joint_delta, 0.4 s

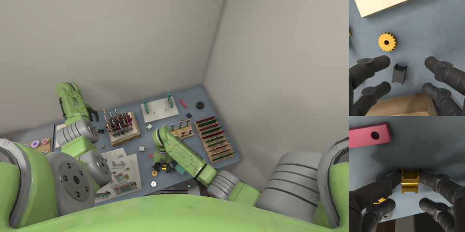R joints -47 -21 42 66 154 125 -79, 216 61 24, -37 4 -93, -10 -99 0, 18, tips 18 -13 148, 18 22 149, -18 23 146, -18 -23 146. L joints 34 22 35 27 136 113 -72, 460 492 69, -21 0 -98, 98 -1 -21, 40, tips 18 28 147, 18 -28 147, -18 -28 147, -18 28 147. Torso joints 802. Base. Head 0 62. Camera 97 3 850, 47 0 -88, 0 -100 0

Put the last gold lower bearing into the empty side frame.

R503496500501501501496511t500502499i503513503m500501500r500499500 L500499501500499501500501i500499500m500500500r500500500 B500500500
